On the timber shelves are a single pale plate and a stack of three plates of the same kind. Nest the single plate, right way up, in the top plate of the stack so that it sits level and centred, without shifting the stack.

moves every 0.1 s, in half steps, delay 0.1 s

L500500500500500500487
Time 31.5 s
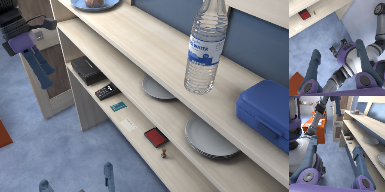C541 R464601309456518588589517542100e515666256 L433597378539590482527470409100e356599415

L505506504497500496500
L514516513493500492474
L522526524484498488500
L527534531479498483484
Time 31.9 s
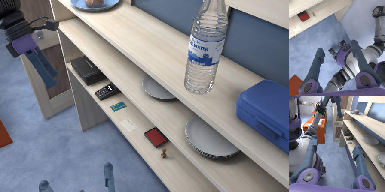C541 R464601309456517588589517542100e515666256 L435600380542588478526465410074e355601417

L532542535477498478500
L536544535474496476487
L537544538472494475500
L537544538475494474487
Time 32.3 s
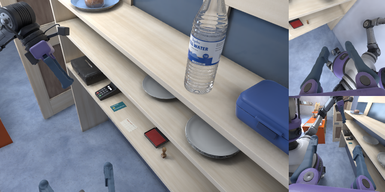C541 R464601309456518588589517542100e515666256 L443609388557574464521445419048e350613426

L538544536475494474500
L539544534475492474487
L537544534476492473500
L535542533476490473500e470554512
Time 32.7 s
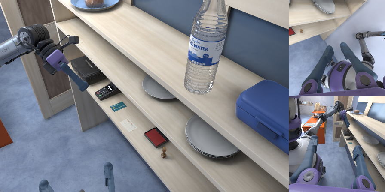C541 R464601309456518588589517542100e515666256 L451619396572553455512427433021e344628433

L536540531476488475500e476546508
L536540531476488475500e481542506
L539540530476486475500
L537538529478484476500
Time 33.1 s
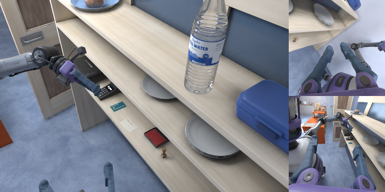C541 R464601309456518588589517542100e515666256 L459628403584529454501415448021e339639435

L537536529477480478500
L538536527478478481500
L536534526478476481500
L538532527478474481500
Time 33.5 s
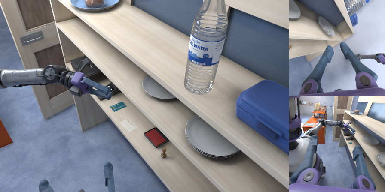C541 R464601309456518588589517542100e515666256 L468636409593508465494407463021e338646436

L538532527478474485500
L536530526479474488500
L535528528480472490500
L534526530479470497500
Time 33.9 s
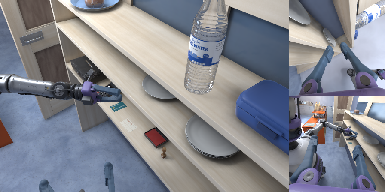C541 R464601309456518588589517542100e515666256 L476643415598493484489403477021e342648438

L533522534480468504500
L529520532482468509500
L525516530484470514500
L522514528486472520500e536440484
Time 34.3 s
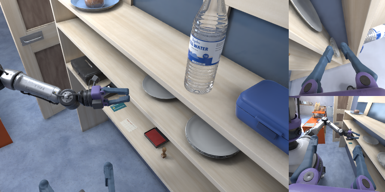C541 R464601309456518588589517542100e515666256 L483648422600496508497401490021e350638437

L517510528487472523500e533446483
L516508528486474524500e532456484
L513506524486474524500e532460484
L511508523486476524500e533462483
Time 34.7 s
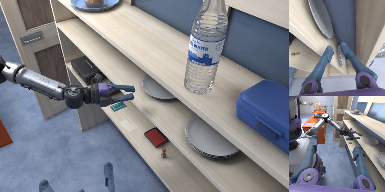C541 R464601309456518588589517542100e515666256 L487650428595514527515401501021e358627434

L512510521485478526500e532470484
L510508520484478528500e533478487
L507510521484478528500e536478486
L508514524484480528500
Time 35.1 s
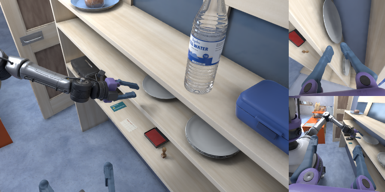C541 R464601309456518588589517542100e515666256 L489652433584536540533407515021e365620431

L507516523485482526500
L505516518486484524500e531494491
L501512512488490521500e526506497
L501512507490494515500
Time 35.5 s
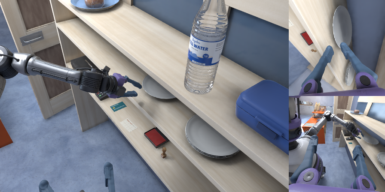C541 R464601309456517588589517542100e515666256 L491655437570556545547417530021e373616427

L501506503494496508500
hold
hold
L502502501
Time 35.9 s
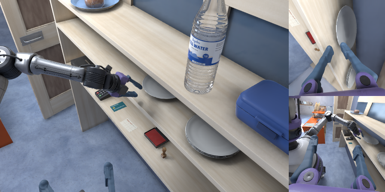C541 R464601309456518588589517542100e515666256 L491656438565561544551421534021e376616427

L510506507
L520512514
L527516518
L528516520
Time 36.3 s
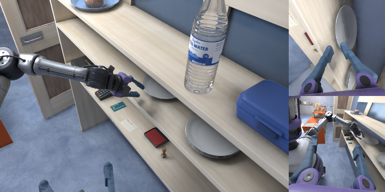C541 R464601309456518588589517542100e515666256 L494658440565561544551421534021e378617427

L530518521
L531518519500500500500
L527518518
L522516515
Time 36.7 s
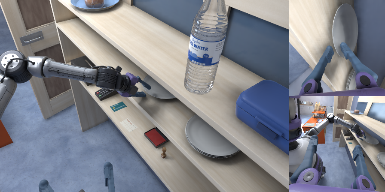C541 R464601309456518588589517542100e515666256 L500662444565562544551421535021e384620426

L514510511
L508506506
hold
hold
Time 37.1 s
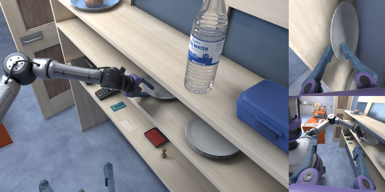C541 R464601309456518588589517542100e515666256 L503664446565562544551421534021e387622426

L500500500500500500479
L501500503
hold
hold
hold
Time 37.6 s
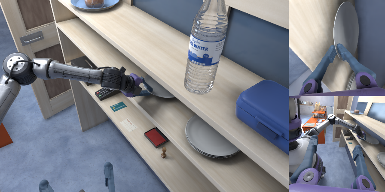C541 R464601309456518588589517542100e515666256 L503664447565562544551421535002e388622426

L500500500
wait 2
L486500489501500498500e487488500
L468500478503500495500
L445498462506500492500
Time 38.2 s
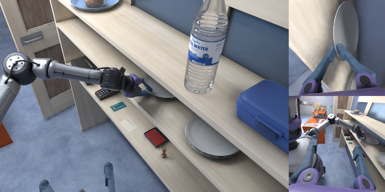C541 R465601309456518588589517542100e515666256 L502665446566561544551421534002e386621426

L428500452507500490500
L424504450507500490500
L433506454507500490500e443502512
L457504470503500493500e464500505
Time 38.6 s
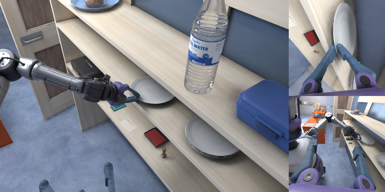C541 R464601309456517588589517542100e515667256 L488665436570554548544416530002e373621430

L478502485501500498510
L494502495500500500500
hold
hold
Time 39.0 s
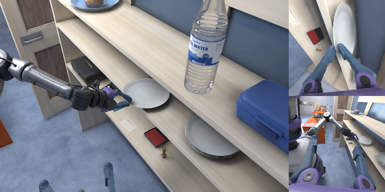C541 R464601309456518588589517542100e515666256 L482665432572550549542414528016e368621431

hold
L506504505502500496500
L512508508505500494500
L510508507505500494500
L505504503
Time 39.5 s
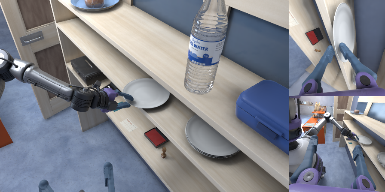C541 R464601309456518588589517542100e515666256 L483666433573548549539412527016e369622431

L502502501501500498500
L500500500
hold
L500500500500500500484
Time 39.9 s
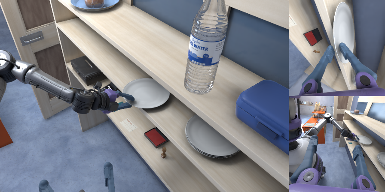C541 R464601309456518588589517542100e515666256 L484667433574546550538411526016e370623431

hold
hold
hold
hold
hold
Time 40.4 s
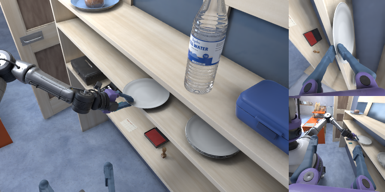C541 R464601309456518588589517542100e515666256 L484667433574545550538411525004e370623431

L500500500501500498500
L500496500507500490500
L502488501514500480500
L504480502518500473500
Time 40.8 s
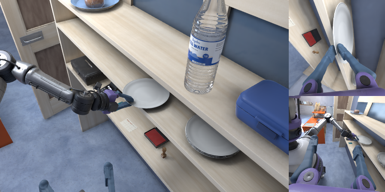C541 R464601309456518588589517542100e515666256 L484667433575542551535409523003e369624432

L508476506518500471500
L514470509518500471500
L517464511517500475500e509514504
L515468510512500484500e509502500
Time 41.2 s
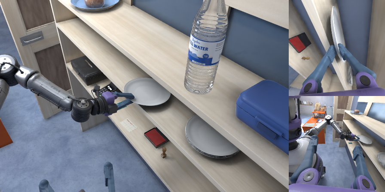C541 R464601309456518588589517542100e515666256 L486662434581519555516402511004e370630434

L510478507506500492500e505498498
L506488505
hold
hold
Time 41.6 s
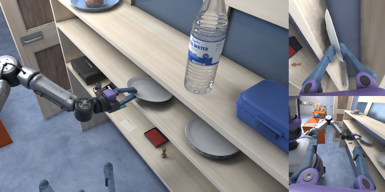C541 R464601309456518588589517542100e515666256 L488657436582510556508400506010e371630434

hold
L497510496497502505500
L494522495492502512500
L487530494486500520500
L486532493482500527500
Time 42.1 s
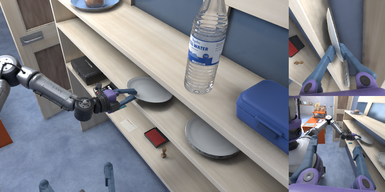C541 R464601309456518588589517542100e515666256 L488660436582515555512401508007e371629434

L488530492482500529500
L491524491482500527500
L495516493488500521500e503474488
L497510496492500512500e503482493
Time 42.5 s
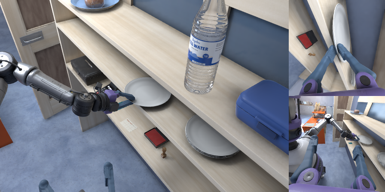C541 R464601309456517588589517542100e515666256 L485666434576539551532408522004e370625432

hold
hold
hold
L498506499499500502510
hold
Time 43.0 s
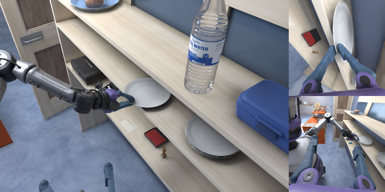C541 R464601309456517588589517542100e515667256 L485667434575544550537410525004e370622431

hold
hold
hold
L503498504499500502500
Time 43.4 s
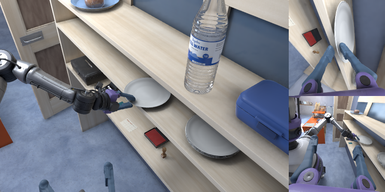C541 R464601309456518588589517542100e515666256 L485668434574545550537411525016e370623431

L504500506498500504484
hold
hold
hold
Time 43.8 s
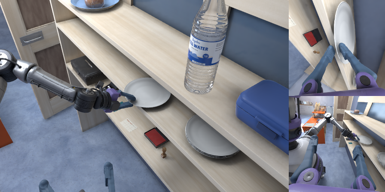C541 R464601309456518588589517542100e515666256 L485667435574546550538411526006e371622431

hold
hold
L500502500501500498500
L500498500507500490500
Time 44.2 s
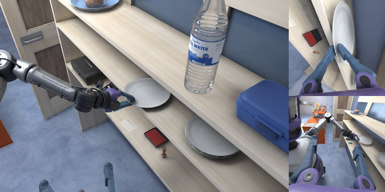C541 R464601309456517588589517542100e515666256 L485667435574546550538411525003e371622431

L500492500513500482500
L504482502517500475500
L508474506519500469500
L514470509518500471500
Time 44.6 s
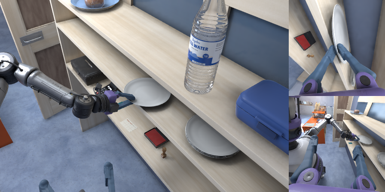C541 R464601309456518588589517542100e515666256 L486665435579529554524404516003e370626433

L517466511517500475500e509516504
L515468510513500482500e509504500
L510478507506500492500
L505486503
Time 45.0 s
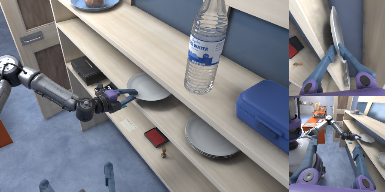C541 R464601309456518588589517542100e515666256 L489659437582511556510401506004e372630434

L502492501
L500496500502500496500
hold
hold
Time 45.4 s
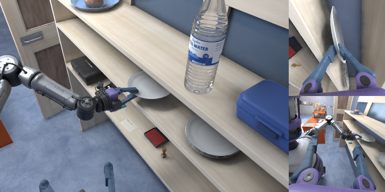C541 R464601309456518588589517542100e515666256 L490658438582510556509401506003e372630434

L509494486503502499500
L520490472503504499500
L533486454501506498500
L545484440500508500500e550480480
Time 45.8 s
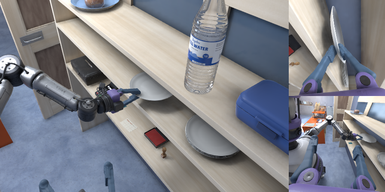C541 R464601309456518588589517542100e515666256 L493656434583510554509401505003e374629433

L554482426500510500500e560474472
L560482418501510498500
L562484414502510501500
L563488415502512501500e568486460
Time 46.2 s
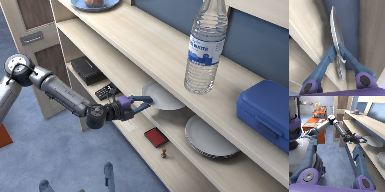C541 R464601309456518588589517542100e515666256 L505653417587512548511401505003e387625428

L564490413501512498500
L562494413500512500500
L562498414500512500500e563500453
L561500416501512498500e562502450
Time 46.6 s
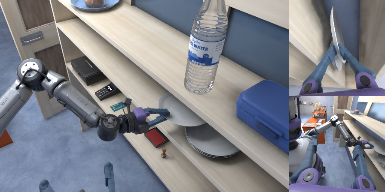C541 R464601309456518588589517542100e515666256 L520652398591514540513401505003e403623418

L555504422500510500500e556508454
L548504434500508500500e547510458
L534504452501506498500e533508469
L522502468501506498500
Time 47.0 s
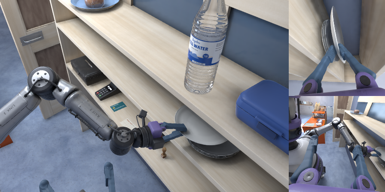C541 R464601309456518588589517542100e515666256 L532653381593515534514401504003e415624407

L510500485
L503498495
L500498500
hold
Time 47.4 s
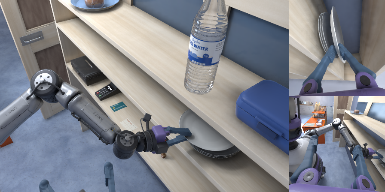C541 R464601309456518588589517542100e515666256 L534654378594515532515401504003e418624405

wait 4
L500496500
hold
L498496499
hold
hold
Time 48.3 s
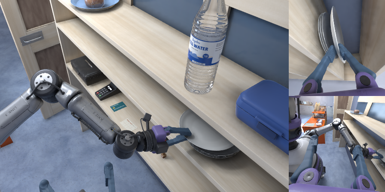C541 R464601309456518588589517542100e515666256 L534653378594515532515401504003e418624405

L499506497500500500500
L499514497498498504500
L499518497497498505500
L501516498497500505500
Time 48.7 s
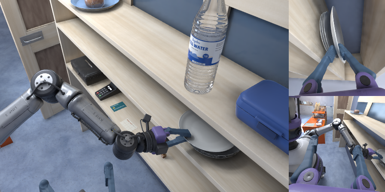C541 R464601309456518588589517542100e515666256 L534655378593517532517401505003e419625404

L501510498
L500506500499500502510
hold
hold
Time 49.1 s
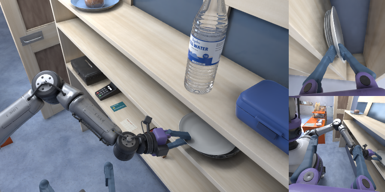C541 R464601309456518588589517542100e515666256 L534658378592522532521402507004e419625404

hold
L496500498
L481494493498500499500
L468486489
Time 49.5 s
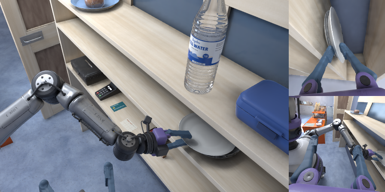C541 R464601309456518588589517542100e515666256 L533658378592521532520402506016e419625404

L467480491
L477478493e484478501
L502488501e496488494
L525500508
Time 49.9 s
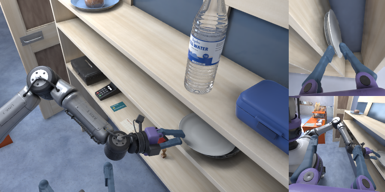C541 R464601309456518588589517542100e515667256 L527654376593521532520402507016e415622406

L532512511
L529516510
L522510506
L515502505
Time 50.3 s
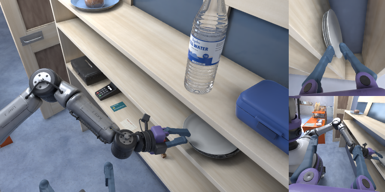C541 R464601309456518588589517542100e515666256 L533655378592521532520402507016e418624404

L509498504
hold
hold
hold
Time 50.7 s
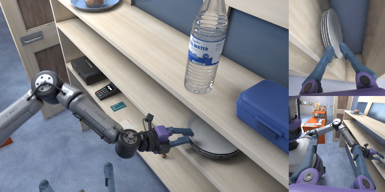C541 R464601309456518588589517542100e515666256 L535656378592521532520402507016e419625404

L487496496499500502506
L471490490498500504526
L454480484498500508500e472464507
L443472481497500512534
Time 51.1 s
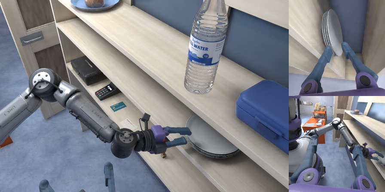C541 R464601309456517588589517542100e515666256 L531654377592523532522403508040e417623405

L443468479496500513500
L451470483496500513510
L468480489497500510500
L483488494497500505500
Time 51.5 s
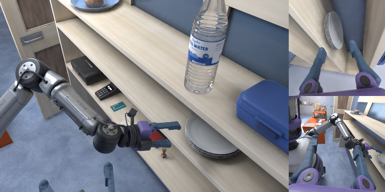C541 R464601309456517588589517542100e515667256 L519647373590532530531405510066e410614406

L493496497498500504500
hold
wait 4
L502502501
hold
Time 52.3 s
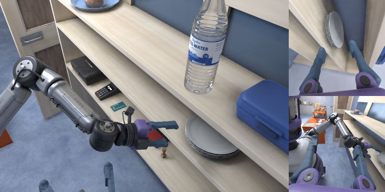C541 R464601309456518588589517542100e515666256 L518647372589535530533406511066e408613406

hold
hold
hold
hold
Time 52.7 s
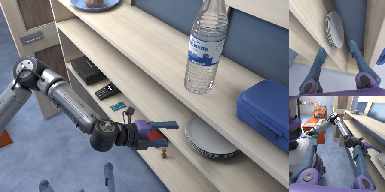C541 R464601309456518588589517542100e515666256 L518647372589535530533406511066e408613406

hold
hold
hold
hold
